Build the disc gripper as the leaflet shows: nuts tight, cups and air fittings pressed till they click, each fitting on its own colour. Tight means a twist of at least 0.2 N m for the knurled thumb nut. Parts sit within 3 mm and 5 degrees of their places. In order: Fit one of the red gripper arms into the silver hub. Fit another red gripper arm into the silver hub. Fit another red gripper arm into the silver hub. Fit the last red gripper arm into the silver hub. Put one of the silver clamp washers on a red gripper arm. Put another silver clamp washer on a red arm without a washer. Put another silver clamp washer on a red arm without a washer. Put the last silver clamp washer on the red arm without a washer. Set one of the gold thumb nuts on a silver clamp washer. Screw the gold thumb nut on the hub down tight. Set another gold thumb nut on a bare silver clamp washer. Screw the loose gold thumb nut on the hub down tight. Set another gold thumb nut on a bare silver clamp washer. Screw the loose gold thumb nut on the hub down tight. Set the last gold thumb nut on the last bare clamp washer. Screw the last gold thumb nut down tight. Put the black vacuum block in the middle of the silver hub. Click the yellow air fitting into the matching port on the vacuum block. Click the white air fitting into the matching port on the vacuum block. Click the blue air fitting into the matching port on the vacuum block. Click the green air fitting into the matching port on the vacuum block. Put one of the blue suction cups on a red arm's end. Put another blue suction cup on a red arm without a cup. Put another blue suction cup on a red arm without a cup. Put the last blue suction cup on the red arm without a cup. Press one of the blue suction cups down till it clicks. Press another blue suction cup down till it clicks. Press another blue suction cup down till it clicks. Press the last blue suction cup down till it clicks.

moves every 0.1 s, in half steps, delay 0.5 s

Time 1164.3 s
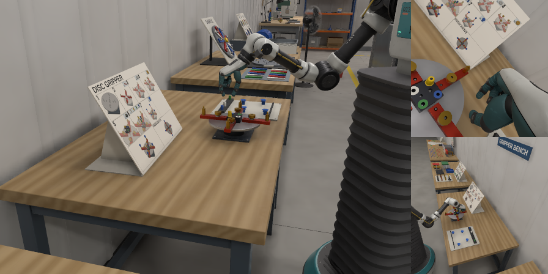C521 R525590610497600499401497486013t515527624i516567625m506543572r490540565l478540559e623573617

R504532630501500498500
R504558606
R502572573
R502576537
R503566514
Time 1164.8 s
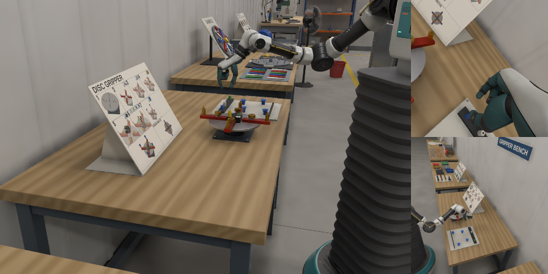C521 R525590645499600499401499486013t515527624i516567625m506543574r490540566l479539560e628560648

R503540499
hold
hold
hold
R504508498501502498500
